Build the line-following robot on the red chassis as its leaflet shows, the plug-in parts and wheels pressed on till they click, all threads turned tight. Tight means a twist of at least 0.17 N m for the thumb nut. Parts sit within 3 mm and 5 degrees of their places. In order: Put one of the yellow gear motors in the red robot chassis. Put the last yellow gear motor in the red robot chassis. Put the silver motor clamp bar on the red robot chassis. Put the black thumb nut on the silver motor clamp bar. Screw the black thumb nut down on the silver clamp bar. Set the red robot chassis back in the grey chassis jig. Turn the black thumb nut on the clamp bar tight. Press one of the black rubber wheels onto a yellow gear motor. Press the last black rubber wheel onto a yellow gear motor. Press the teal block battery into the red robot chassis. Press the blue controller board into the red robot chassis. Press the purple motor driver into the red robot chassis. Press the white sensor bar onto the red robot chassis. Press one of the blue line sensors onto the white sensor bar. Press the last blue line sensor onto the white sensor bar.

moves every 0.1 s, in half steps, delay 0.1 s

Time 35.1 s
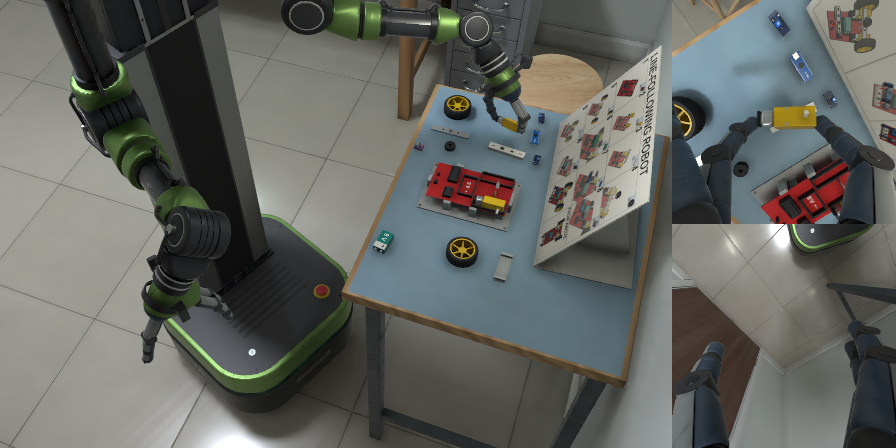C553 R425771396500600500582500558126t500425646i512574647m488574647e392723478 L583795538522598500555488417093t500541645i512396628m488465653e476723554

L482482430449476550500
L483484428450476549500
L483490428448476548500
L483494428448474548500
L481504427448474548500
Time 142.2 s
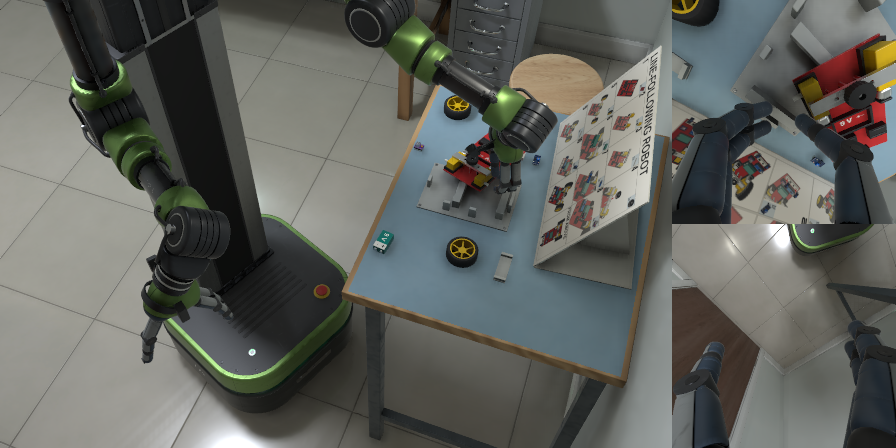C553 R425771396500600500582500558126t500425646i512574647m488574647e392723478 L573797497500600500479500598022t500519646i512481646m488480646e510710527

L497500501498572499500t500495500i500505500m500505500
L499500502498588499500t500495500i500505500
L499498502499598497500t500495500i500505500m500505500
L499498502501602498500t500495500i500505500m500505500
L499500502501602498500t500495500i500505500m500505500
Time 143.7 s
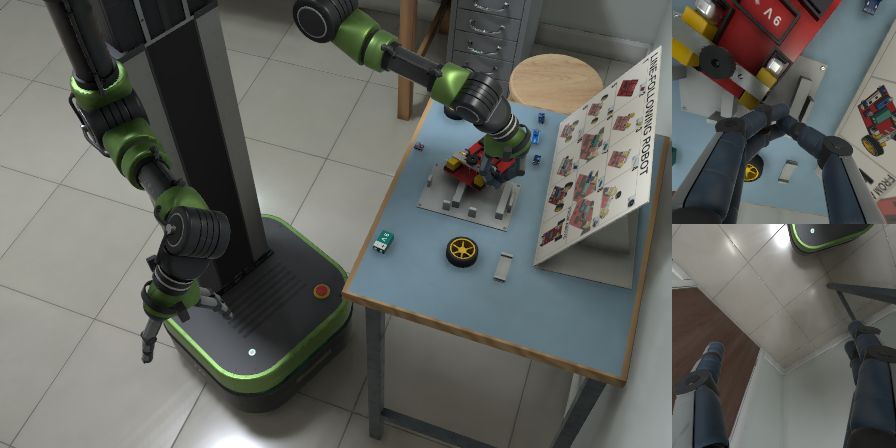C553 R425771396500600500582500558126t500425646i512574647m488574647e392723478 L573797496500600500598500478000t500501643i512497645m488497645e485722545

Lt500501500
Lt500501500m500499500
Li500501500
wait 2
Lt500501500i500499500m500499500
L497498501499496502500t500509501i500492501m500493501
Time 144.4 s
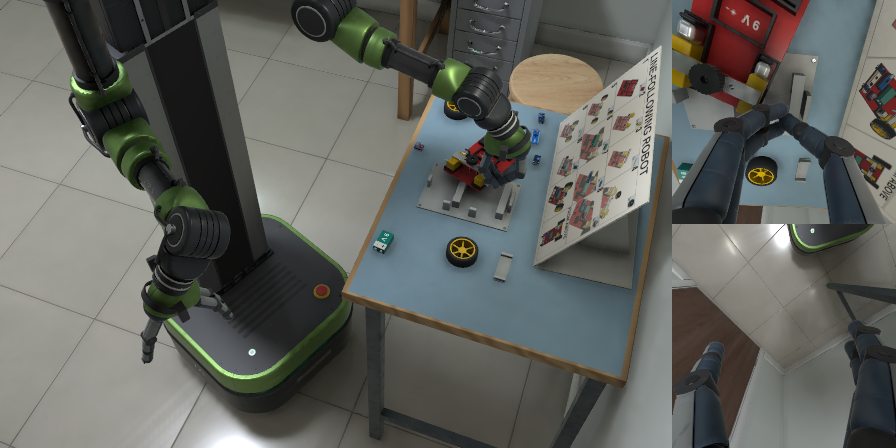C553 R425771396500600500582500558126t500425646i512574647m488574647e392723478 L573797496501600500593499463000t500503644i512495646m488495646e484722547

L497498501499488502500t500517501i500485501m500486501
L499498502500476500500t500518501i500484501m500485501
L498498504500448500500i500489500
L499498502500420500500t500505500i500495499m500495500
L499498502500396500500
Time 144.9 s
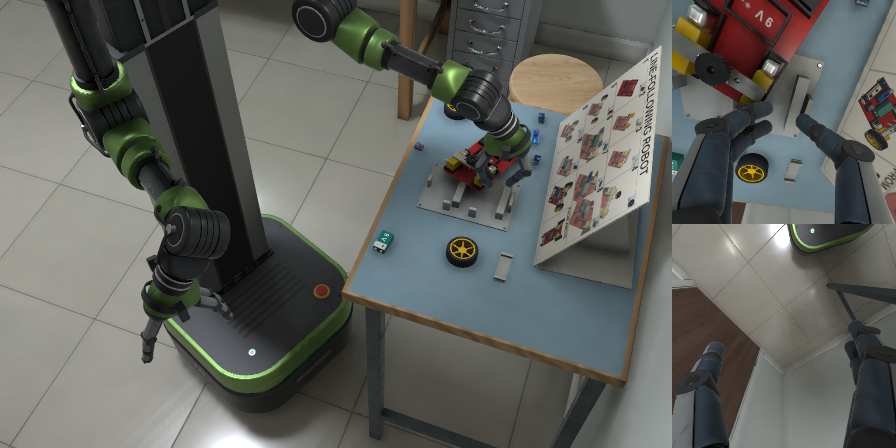C553 R425771396500600500582500558126t500425646i512574647m488574647e392723478 L573797496499600500598500481026t500522645i512479647m488479647e484722546

L501498503501382498500
L502496501501374498500
L500496500501370498500
L500496500501368498500
L499496502502368501500
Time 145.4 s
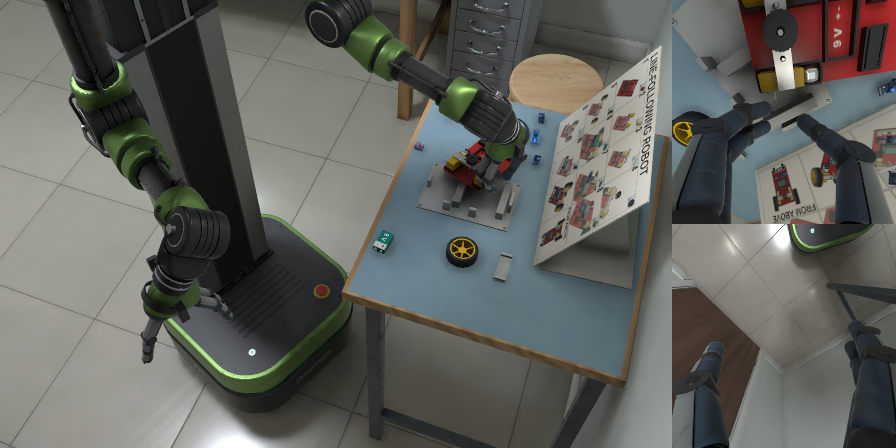C553 R425771396500600500582500558126t500425646i512574647m488574647e392723478 L573797497500600499578501562027t500523645i512479646m488479647e491720539

L498496504502368501500
L498496504501370503500
L498496504501382503500
L498496504501398503500
L496496503501430503500
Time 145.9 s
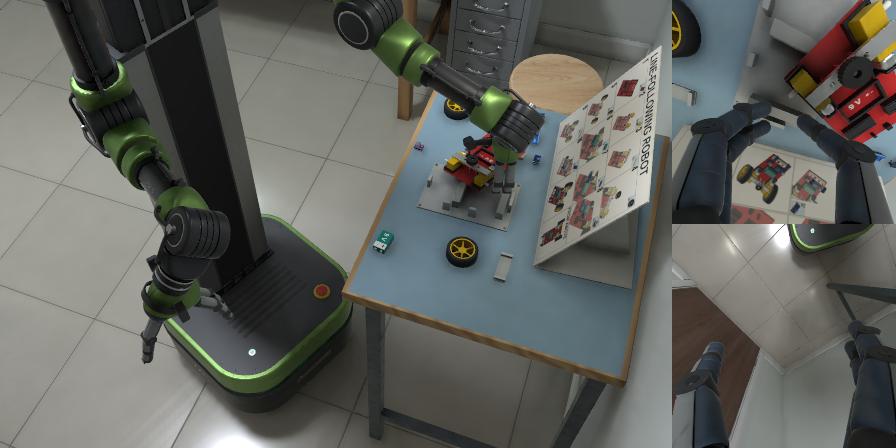C553 R425771396500600500582500558126t500425646i512574647m488574647e392723478 L573797497501600499499501600027t500523645i512478646m488479647e505714529

L497498501501462503500
L497498501
hold
L499498502500498500500
hold
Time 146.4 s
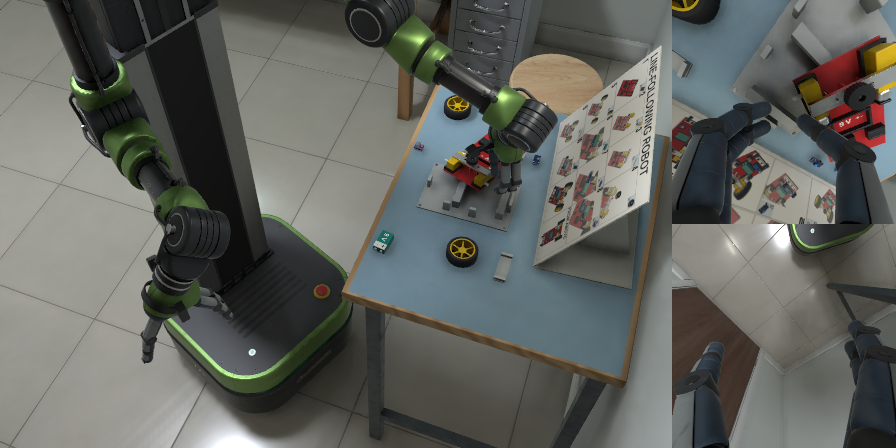C553 R425771396500600500582500558126t500425646i512574647m488574647e392723478 L572797497500600500475500597027t500523645i512478646m488479647e511710527

hold
hold
L497498501500504500500t500495500i500504500m500506500
L497498501500510500500
L497498501500528500500i500504500
L499500502498550499500t500495500i500504500m500506499
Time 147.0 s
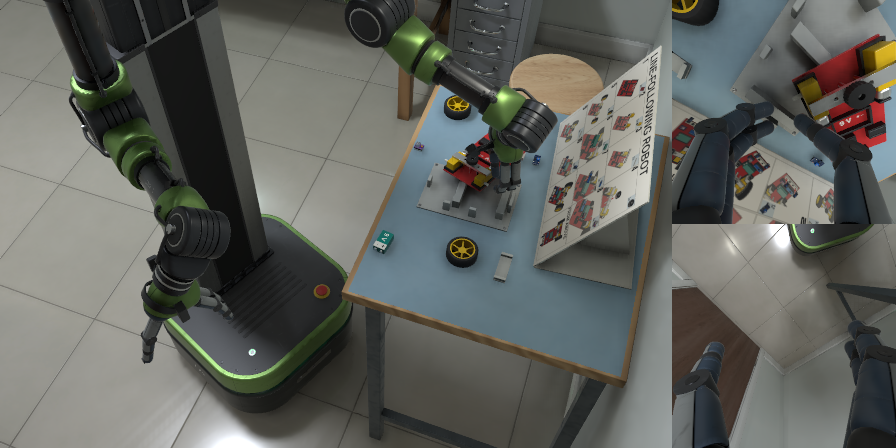C553 R425771396500600500582500558126t500425646i512574647m488574647e392723478 L573797497500600500478500598019t500519645i512481646m488483647e510711527

L499500502498572499500t500495500i500504500m500506499
L499500502500588500500t500495500i500504500m500505500
L500498500501598498500t500495500i500504500m500504500
L499498502501602498500t500495500i500504500m500504500
L497500501501602498500t500495500i500504500m500505500
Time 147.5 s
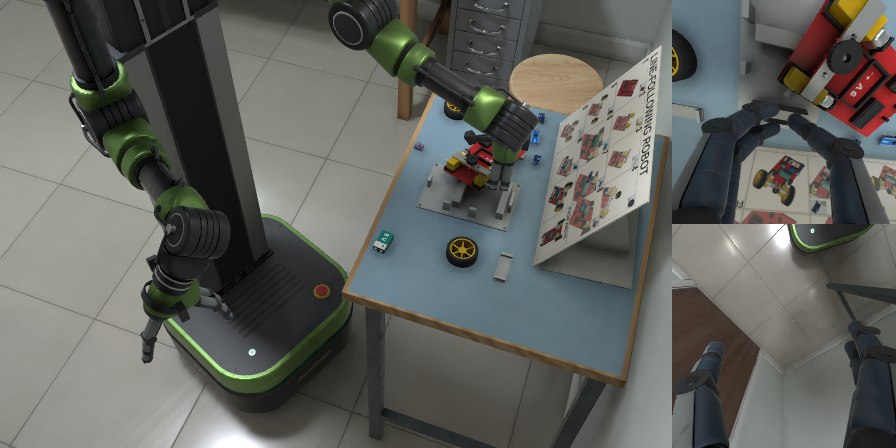C553 R425771396500600500582500558126t500425646i512574647m488574647e392723478 L573797497499600499534501594006t500512645i512487646m488490646e503715530

L499500502501602498500t500495500i500504500m500505500
L499500502499602497500t500496500i500504500m500504500
L499498502499604497500i500504500
L499498502499604497500i500504500
L499498502499602497500i500500499
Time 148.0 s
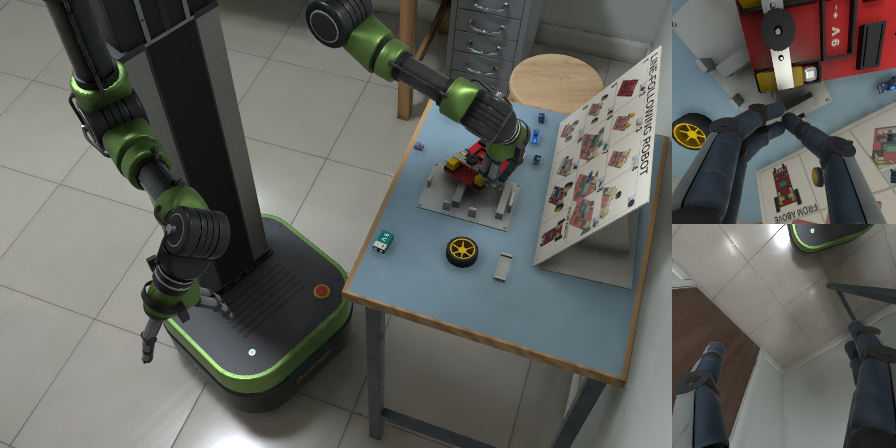C553 R425771396500600500582500558126t500425646i512574647m488574647e392723478 L573797497499600500589501546000t500506646i512493646m488495647e492720539

L499498502499602497500t500490495i500506497m500508496
L499500502499600497500t500479488i500514493m500517492
L500498500499590497500t500470479i500523487m500525485
L502498501499574497500t500477484i500518490m500521488
L502498501499548497500t500485490i500512494m500514492
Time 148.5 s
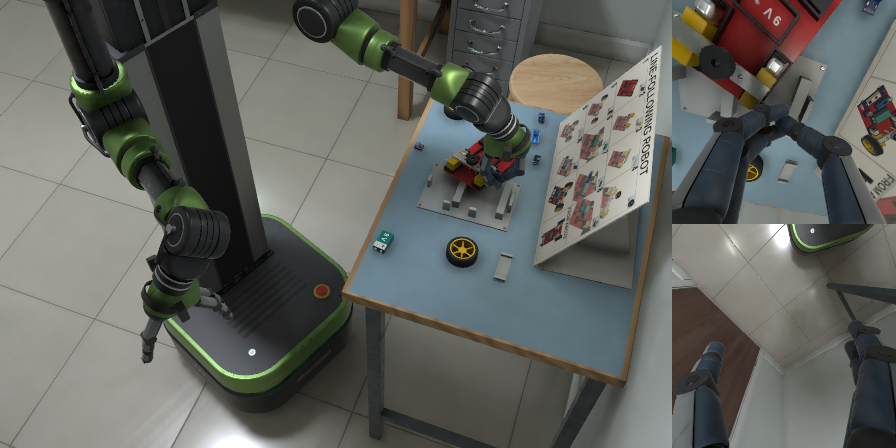C553 R425771396500600500582500558126t500425646i512574647m488574647e392723478 L573797496500600500598500478000t500498641i512498644m488500644e485722546

Lt500493496i500506498m500507497
Lt500499499i500501500m500502499
Lt500505502i500496502m500497502
Li500496501m500497501
Lt500504501i500496501m500497501
Lt500506501i500495501m500495501
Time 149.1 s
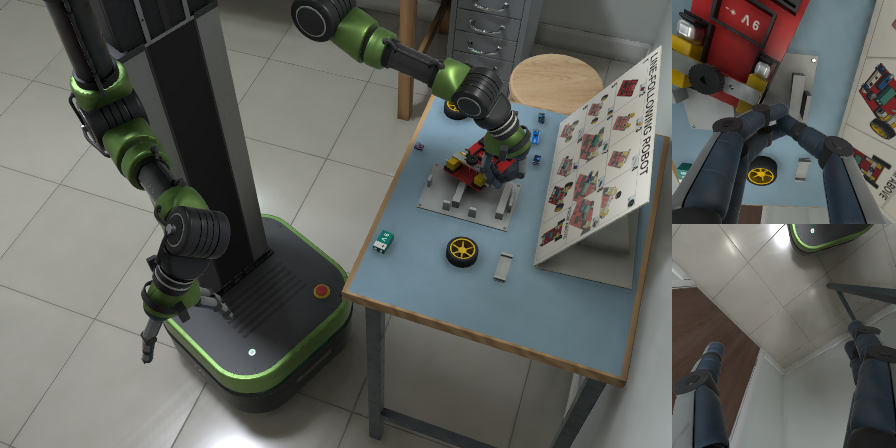C553 R425771396500600500582500558126t500425646i512574647m488574647e392723478 L573797496501600500593499463000t500501642i512495645m488498646e484722547

L497498501499498502500t500514502i500490502m500488502
L497498501499494502500t500522503i500484502m500480502
L499498502500486500500t500521502i500485501m500480502
L499498502500464500500t500512501i500490500
L498500504502432501500i500496500m500494500
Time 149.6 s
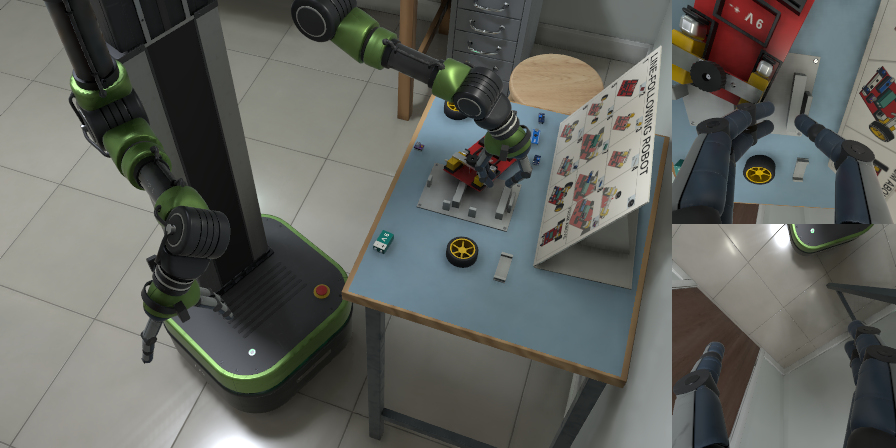C553 R425771396500600500582500558126t500425646i512574647m488574647e392723478 L573797496500600499595500468026t500522645i512480647m488480648e484722547

L497498501500406500500t500501500m500499499
L499498502500386500500t500499500
L502496501501376498500
L502496501501372498500
L502496501501370498500m500501500
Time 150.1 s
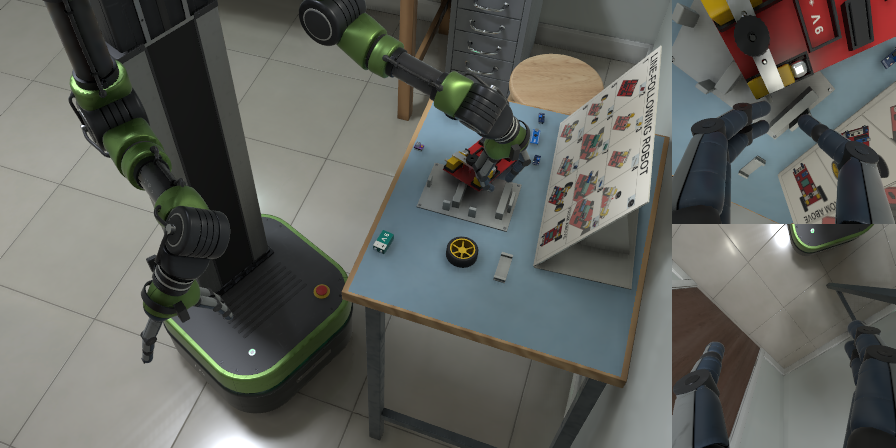C553 R425771396500600500582500558126t500425646i512574647m488574647e392723478 L572797497499600499592501538029t500524645i512478647m488477647e488721542

L499496502500368500500
L499496502502368501500t500499501i500501500
L499496502502370501500
L499496502501374503500
L496496503501390503500
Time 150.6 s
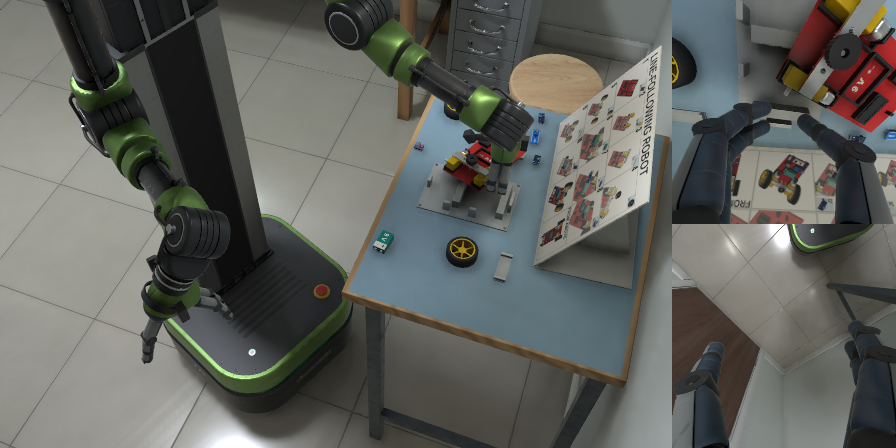C553 R425771396500600500582500558126t500425646i512574647m488574647e392723478 L573797497501600499524501597028t500523646i512478647m488478647e501716531

L496496503501412503500
L496496503501446503500
hold
hold
hold
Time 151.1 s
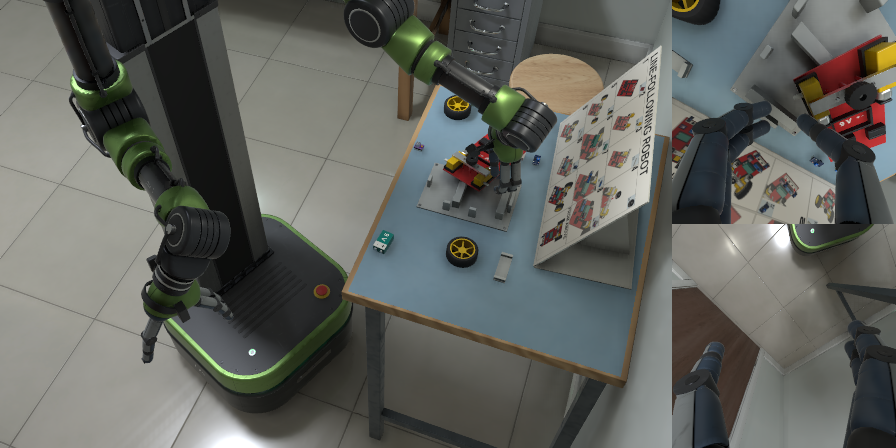C553 R425771396500600500582500558126t500425646i512574647m488574647e392723478 L572797497500600500475500597027t500523646i512479647m488478647e510711527

hold
L499500502500504500500t500494500i500506500m500505500
L499500502500510500500
L499500502500528500500t500494500i500506500m500505500
L500498500500548500500t500494500i500506500m500505500
L498498499500572500500t500494500i500506500m500505500
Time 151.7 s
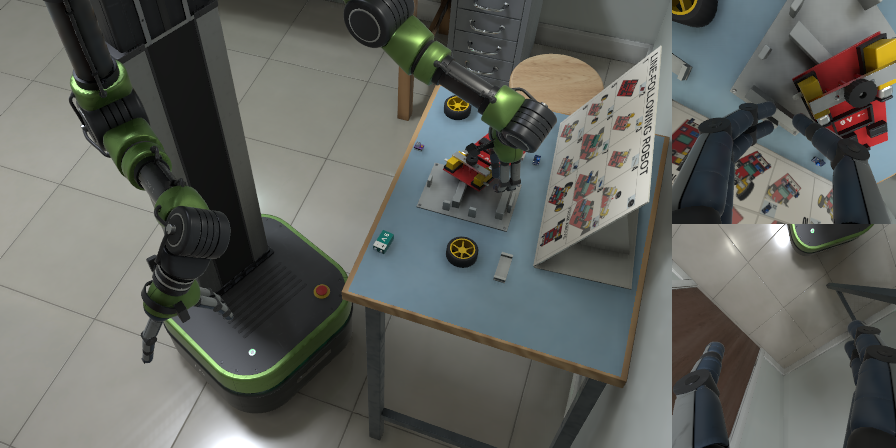C553 R425771396500600500582500558126t500425646i512574647m488574647e392723478 L573797497500600500481500598017t500517646i512484647m488483647e510711527

L497500501501588498500t500494500i500506500m500505500
L499500502499598497500t500494500i500506500m500506500
L499500502499602497500t500494500i500506500m500506500
L499498502501602498500t500495500i500506500m500506500
L499498502501602498500m500506500
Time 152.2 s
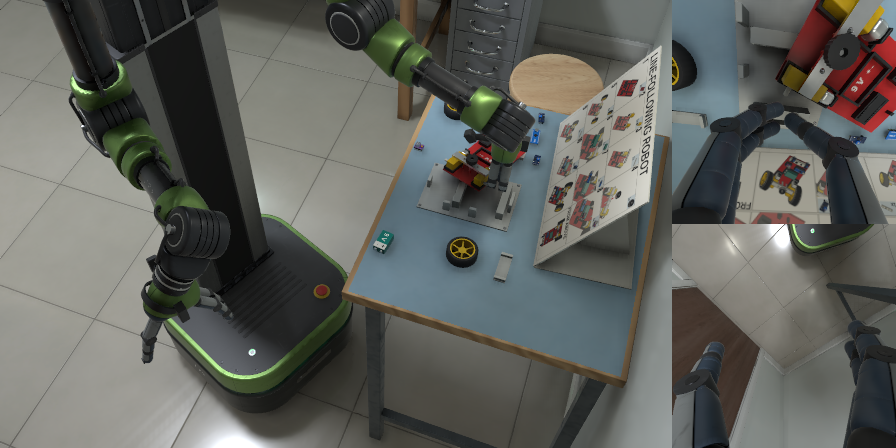C553 R425771396500600500582500558126t500425646i512574647m488574647e392723478 L573797497500600499540501591000t500508646i512492647m488490647e500716532

L499498502501602498500t500491496i500507497m500507497
L499498502499604497500t500489494i500509495m500509496
L499500502499604497500t500491495i500508496m500507497
L499500502498602499500t500489494i500510495m500509496
L499500502498602499500t500492496i500507497m500506497
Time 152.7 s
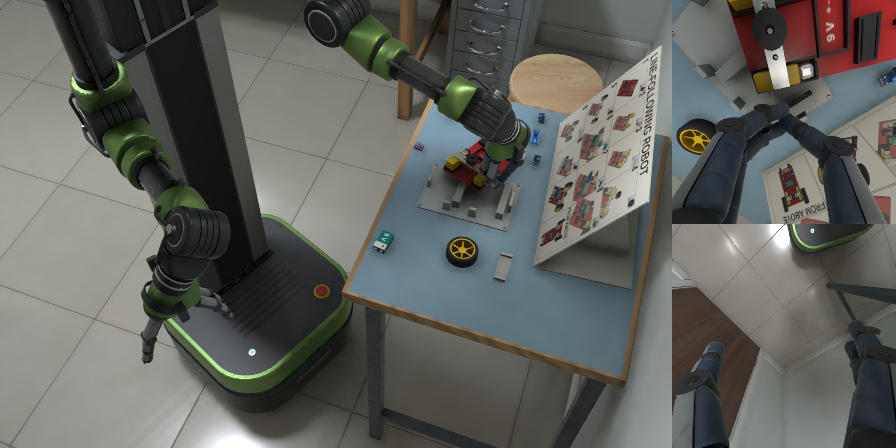C553 R425771396500600500582500558126t500425646i512574647m488574647e392723478 L573797497499600500592501539000t500503644i512497646m488496646e490721540

L499498502499600497500t500498499i500503499m500502499
L500498500499590497500t500499500i500501500m500499500
L502498501499574497500t500499500
L502498501499548497500t500499500
Li500501499m500501500
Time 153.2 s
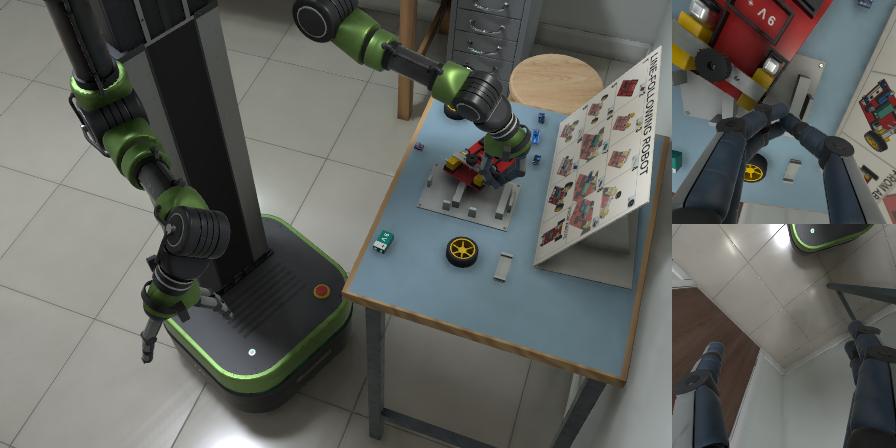C553 R425771396500600500582500558126t500425646i512574647m488574647e392723478 L573797496499600500596501473000t500504645i512496647m488495646e485722546

Lt500499499
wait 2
Lt500498499i500502499m500502499
Li500503499
Lt500499500i500501500m500500499
L499498502500498500500t500507500i500493500m500493500
L499498502500494500500t500515501i500485500m500486501
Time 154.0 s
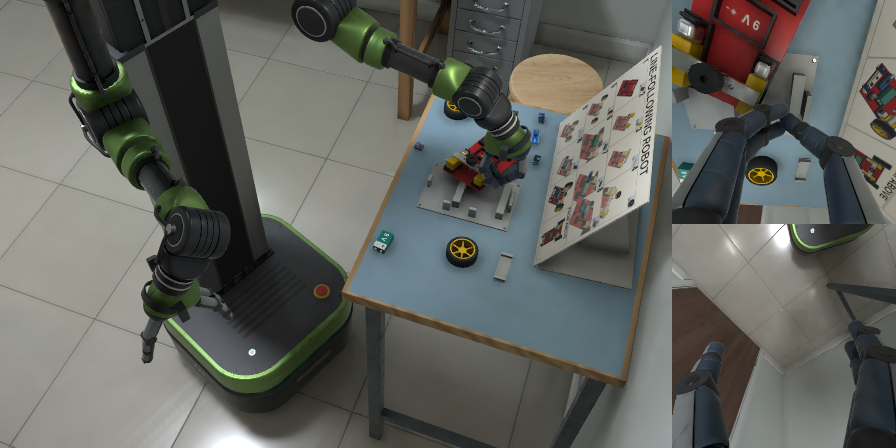C553 R425771396500600500582500558126t500425646i512574647m488574647e392723478 L573797496500600500593500463000t500505645i512496647m488495646e484722547

L499498502500486500500t500517501i500484500m500484501
L497498501500464500500
L497500501500432500500t500506500i500494500m500494500
L497498501500406500500
L499498502500386500500
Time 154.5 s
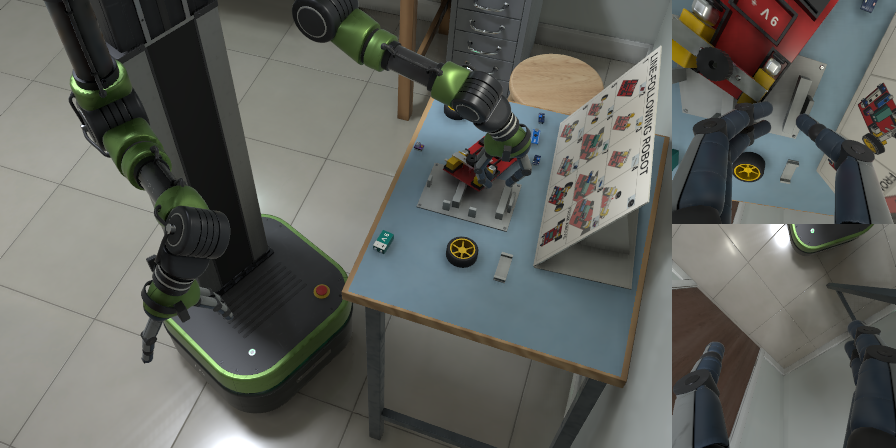C553 R425771396500600500582500558126t500425646i512574647m488574647e392723478 L573797496499600500599501488026t500522646i512479646m488479647e485722546

L502496501501376498500
L502496501501372498500
L502496501501370498500
L499496502500370500500
L499496502502368501500
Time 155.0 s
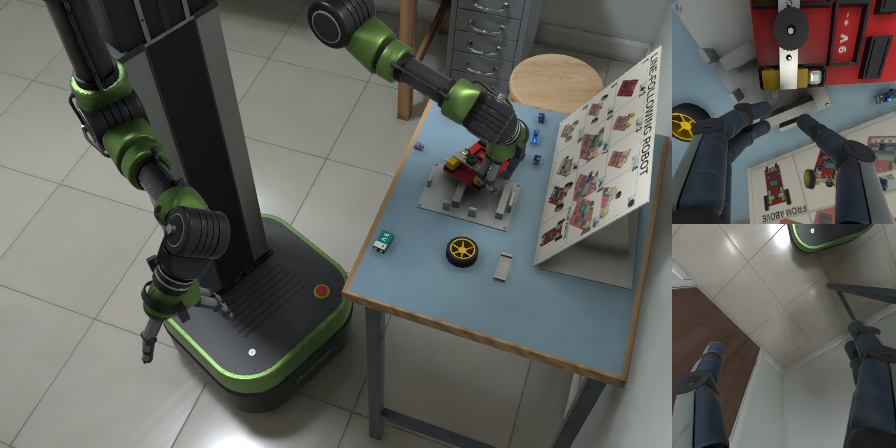C553 R425771396500600500582500558126t500425646i512574647m488574647e392723478 L573797497500600499572501569027t500522646i512479646m488478647e493720538

L498496504502368501500
L498496504501374503500
L496496503501390503500
L497496501501412503500
L497496501501446503500
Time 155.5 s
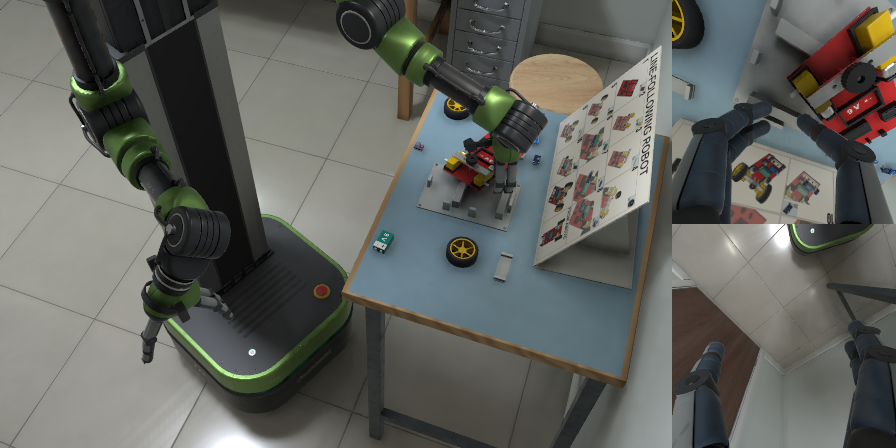C553 R425771396500600500582500558126t500425646i512574647m488574647e392723478 L573797497501600499492501600027t500522646i512479646m488478647e506713529

hold
hold
L499498502500498500500
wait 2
L499500502500504500500t500498500i500501500m500502500
L497500501500510500500t500495500i500504500m500505500
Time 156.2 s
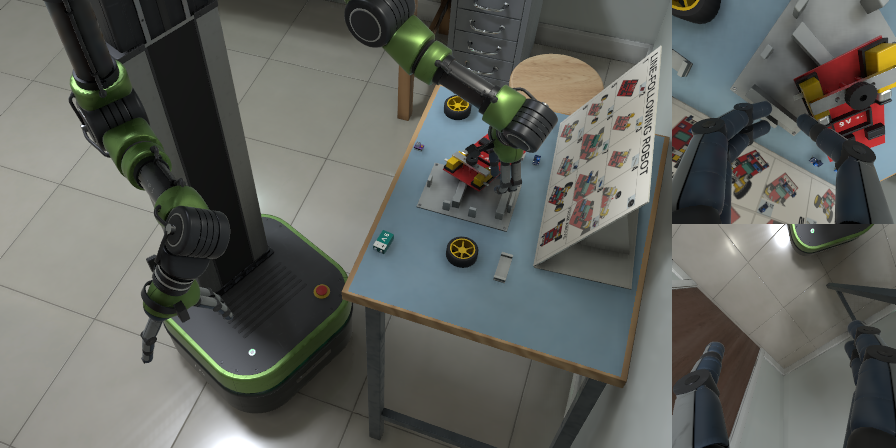C553 R425771396500600500582500558126t500425646i512574647m488574647e392723478 L573797497500600500475500597027t500522646i512479646m488478647e511710527

L497498501500528500500t500495500m500505500
L499498502500548500500t500495500i500504500m500505500
L499498502500572500500t500495500i500504500m500505500
L499500502500588500500t500495500i500504500m500505500
L499498502498598499500t500495500i500504500m500505500
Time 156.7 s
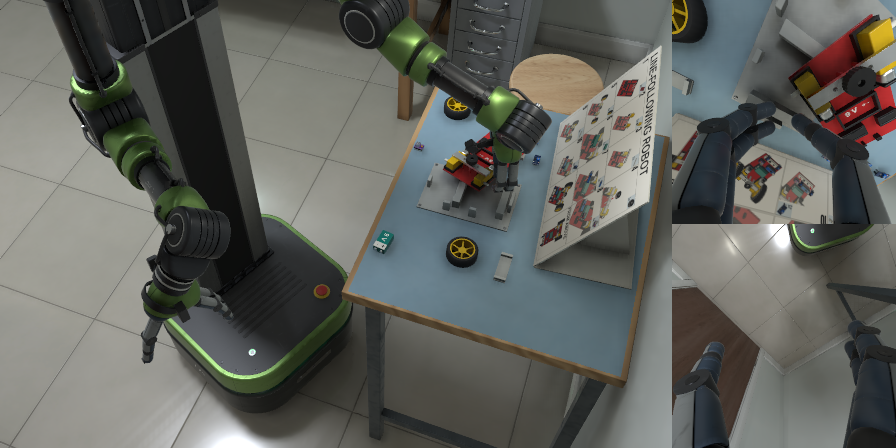C553 R425771396500600500582500558126t500425646i512574647m488574647e392723478 L573797497500600500499500600015t500516646i512484646m488484647e507712528

L499500502499602497500t500495500i500504500m500505500
L497500501501602498500t500495500i500504500m500505500
L499500502501602498500t500495500i500504500m500505500
L499498502501602498500t500495500i500505500m500506500
L499498502499604497500i500505500
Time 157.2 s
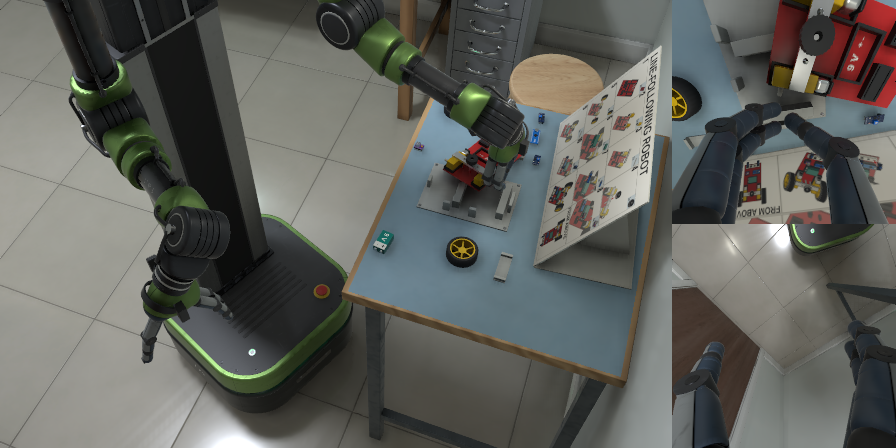C553 R425771396500600500582500558126t500425646i512574647m488574647e392723478 L573797497499600500565501576001t500508646i512489646m488492647e496718535

L499498502499604497500i500505500
L499500502499602497500t500496498i500502499m500504498
L499500502499602497500t500488494i500508496m500510495
L499500502499600497500t500480489i500514493m500516492
L500498500499590497500t500480488i500515492m500517491
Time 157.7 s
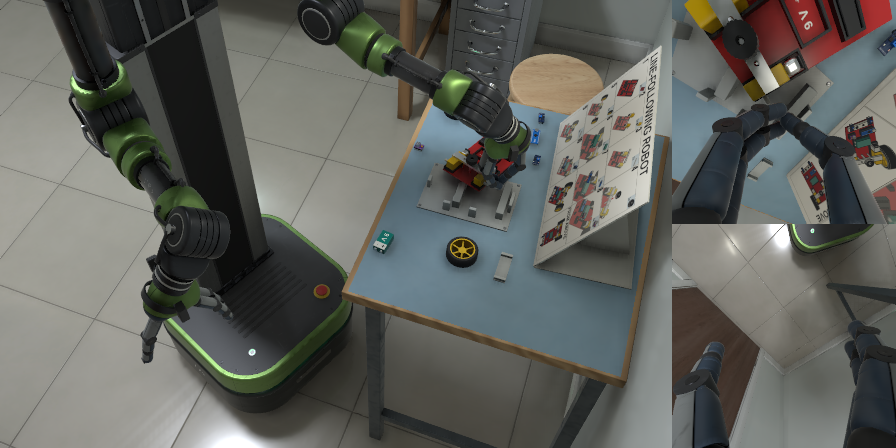C553 R425771396500600500582500558126t500425646i512574647m488574647e392723478 L573797497499600500599501511000t500504645i512495646m488496646e487722543

L502498501499574497500t500489494i500508496m500510495
L502498501499548497500t500497498i500502499m500504498
Lt500502501i500498501m500501500
L499498502t500501500m500501500
Lm500501500
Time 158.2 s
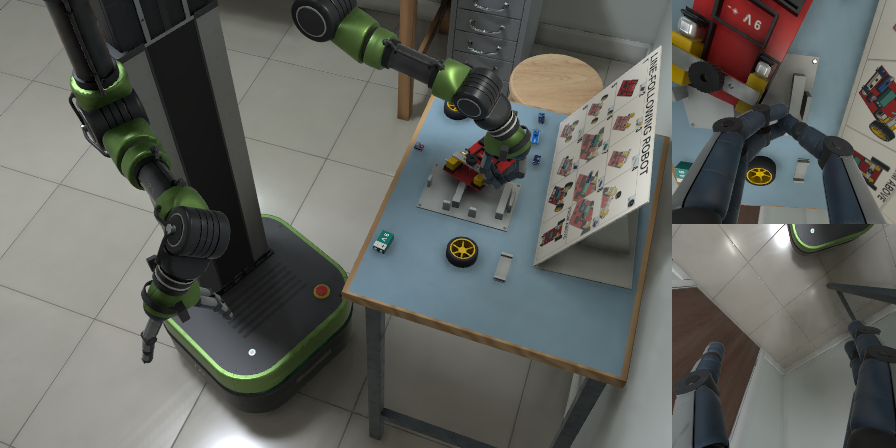C553 R425771396500600500582500558126t500425646i512574647m488574647e392723478 L573797496501600500593499464000t500503644i512495645m488497646e484722547

hold
Lm500501499
Lt500501500i500498500m500499499
L497498501499498502500t500509501i500492501m500492500
L497498501499494502500t500517501i500486501m500484501
L499498502500486500500t500518501i500486501m500483501
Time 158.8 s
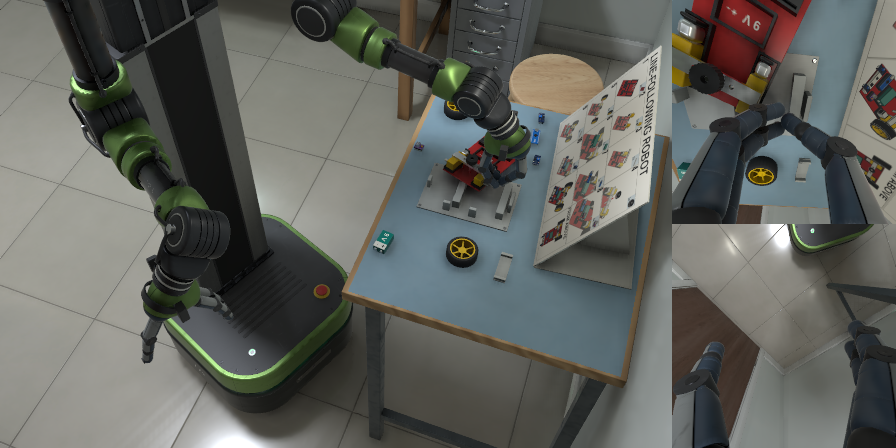C553 R425771396500600500582500558126t500425646i512574647m488574647e392723478 L573797496500600500593500464000t500508645i512490646m488492646e484722547

L499500502500464500500
L499500502500432500500
L499498502500406500500m500498500
L499496502500386500500
L500496500501376498500t500499500m500501500
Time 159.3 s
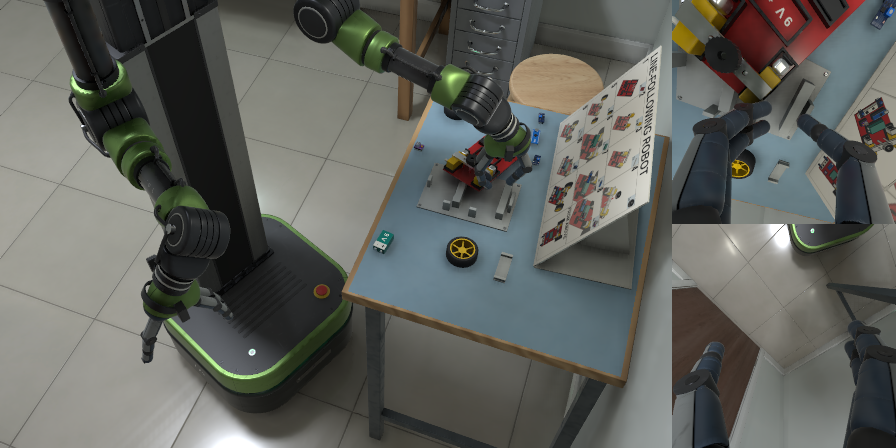C553 R425771396500600500582500558126t500425646i512574647m488574647e392723478 L572797497499600499600501503028t500523645i512479647m488478647e485722545

L502496501501372498500
L502496501501370498500
L499496502502368501500
L499496502502368501500
L499496502502368501500
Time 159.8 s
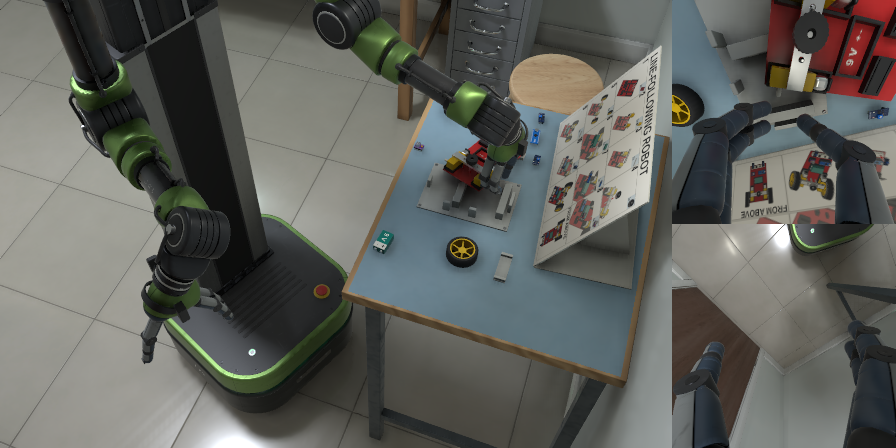C553 R425771396500600500582500558126t500425646i512574647m488574647e392723478 L573797497500600499558501582027t500522645i512479647m488479647e495718536

L498496504502374501500
L496496503501390503500
L496496503501414503500
L496498503501446503500
hold
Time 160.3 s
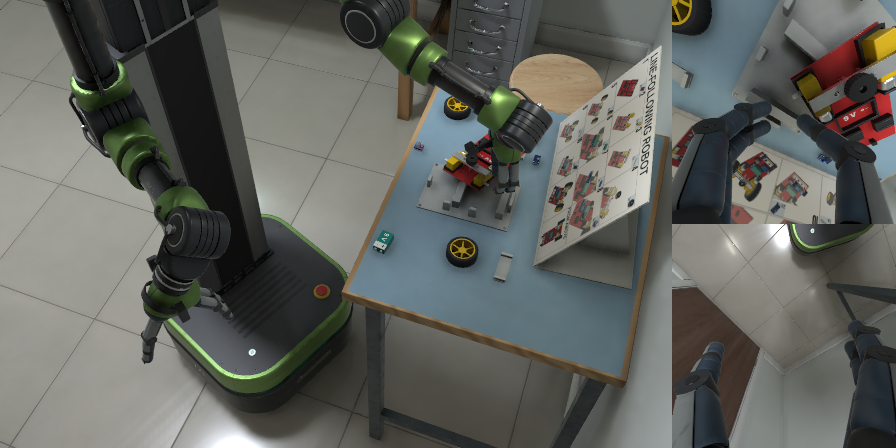C553 R425771396500600500582500558126t500425646i512574647m488574647e392723478 L573797497501600500482501598027t500522645i512479647m488479647e508712528

L497498501
hold
hold
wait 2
L499498502500504500500t500495500i500506500m500506500
L499498502500510500500
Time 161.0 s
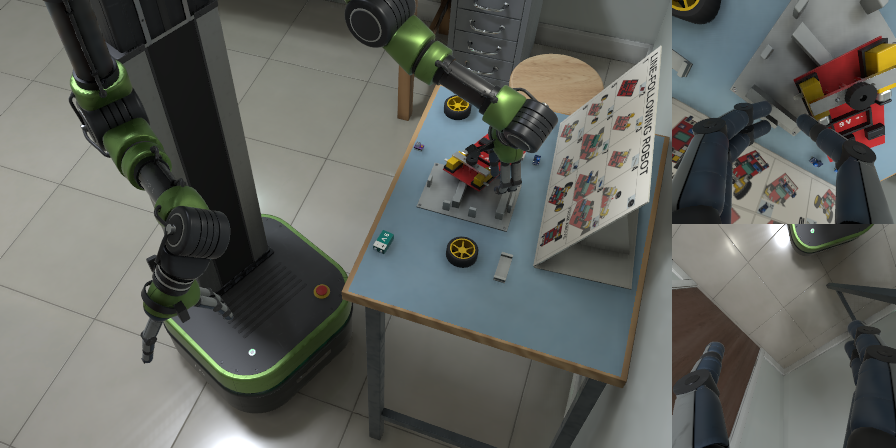C553 R425771396500600500582500558126t500425646i512574647m488574647e392723478 L572797497500600500475500597027t500522645i512479647m488479647e511710527

L499500502500528500500t500495500i500506499m500506499
L499500502498548499500t500495500i500506499m500506499
L497500501498572499500t500495500i500506500m500506500
L497498501500588500500t500495500
L499498502501598498500t500495500i500505500m500505500
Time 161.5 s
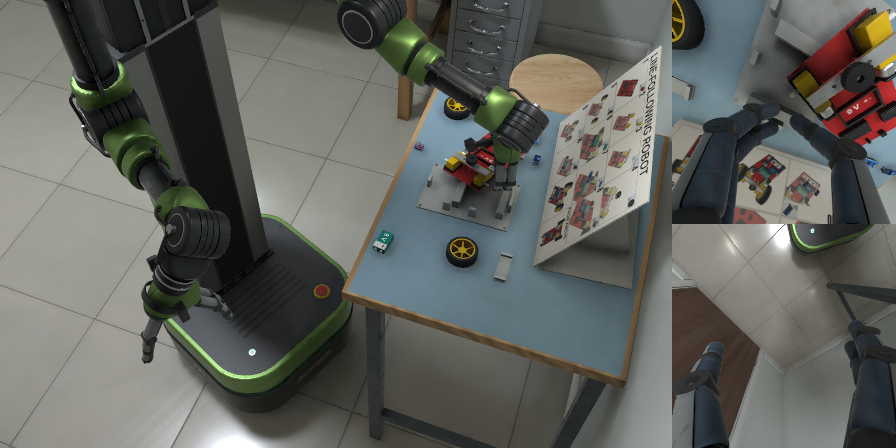C553 R425771396500600500582500558126t500425646i512574647m488574647e392723478 L573797497500600499505501600009t500514645i512488647m488488647e507713528

L499498502501602498500t500495500i500505500m500505500
L499500502501602498500t500495500i500505500m500505500
L499500502501602498500t500495500i500505500m500505500
L499500502499602497500t500497499i500503499m500503499
L499498502499604497500t500486493i500512495m500512495
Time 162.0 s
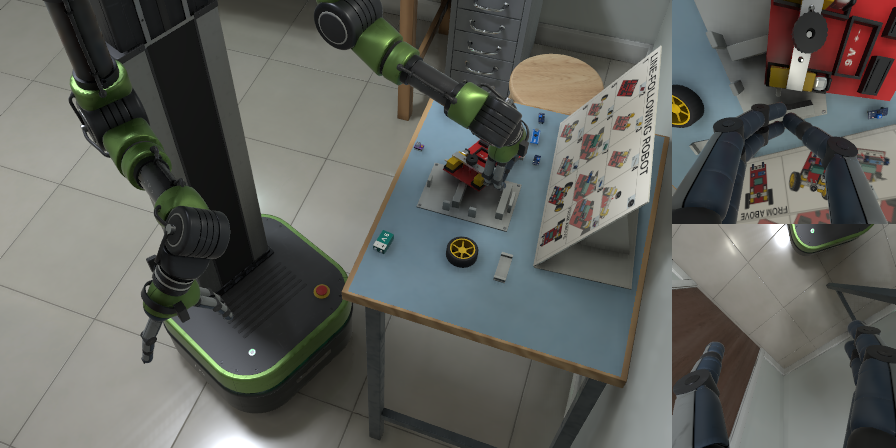C553 R425771396500600500582500558126t500425646i512574647m488574647e392723478 L573797497499600500571501571000t500507645i512495647m488495647e496718535

L499498502499604497500t500475485i500520489m500520489
L499498502499602497500t500473482i500522487m500523487
L499500502498602499500t500481488i500516491m500516491
L499500502498600499500t500490494i500510495m500510495
L500498500499590497500t500496498i500505498m500504498
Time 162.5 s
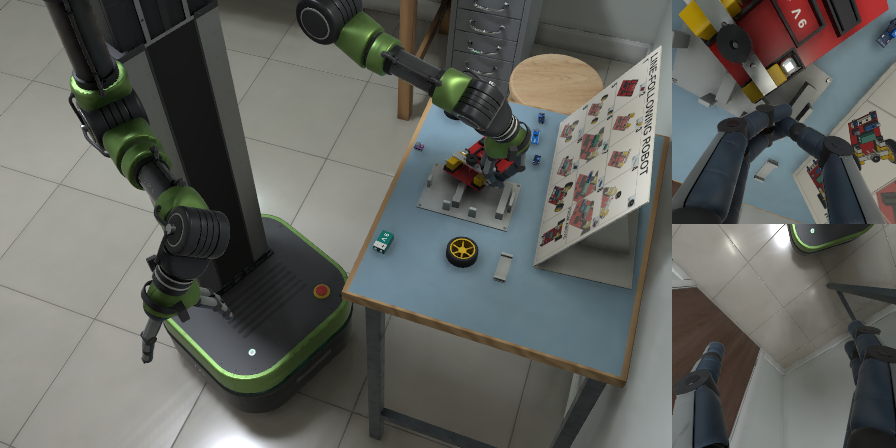C553 R425771396500600500582500558126t500425646i512574647m488574647e392723478 L573797496499600500600501504000t500499642i512500644m488500645e487722543

L502498501499574497500t500502500i500499500m500499500
L502498501499548497500t500505502i500497501m500497501
hold
hold
Lt500503501m500498501
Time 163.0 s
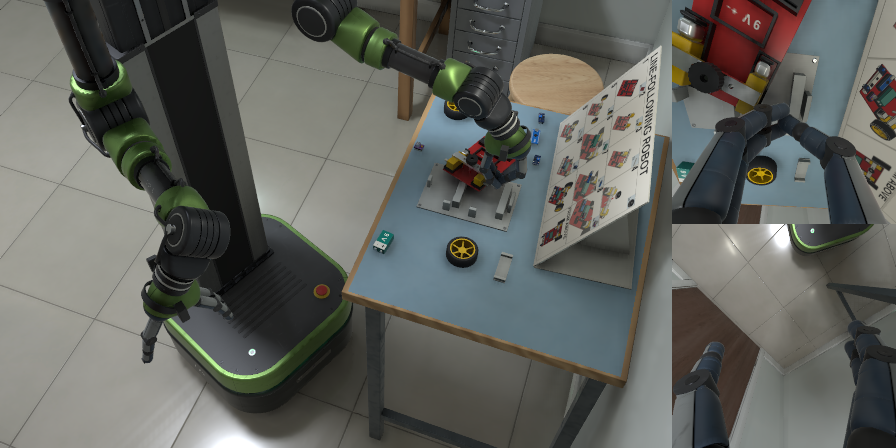C553 R425771396500600500582500558126t500425646i512574647m488574647e392723478 L573797496500600500593500463000t500503643i512497645m488498646e484722547

Li500498501
hold
Lt500505501i500496501m500496501
L499498502500498500500t500512502i500489502m500489502
L499498502500494500500t500520503i500481502m500481502
L497498501500486500500t500518502i500483501m500482501
L497498501500464500500i500489500m500488500
